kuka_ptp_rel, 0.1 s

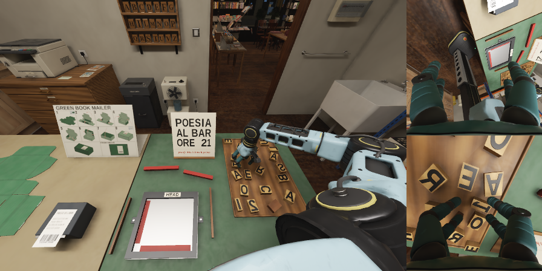R joints 34 76 -53 105 75 -76 -55, 407 -390 73, -1 1 -100, 15 99 1, 44, tips 19 -30 131, 19 30 131, -19 30 131, -19 -30 131. L joints 95 119 -71 117 -57 109 -36, 245 433 349, 0 -39 -92, 72 -64 27, 112, tips 19 66 131, 19 -66 131, -19 -66 131, -19 66 131. Torso joints 800. Base. Camera 126 -34 654, 65 -30 -70, -42 -91 0

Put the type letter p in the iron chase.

R: PTP_REL {A1 1.89, A2 -2.32, A3 0.59, A4 -7.43, A5 0.10, A6 -1.17, A7 -7.25}
R: GRIP(43.9)
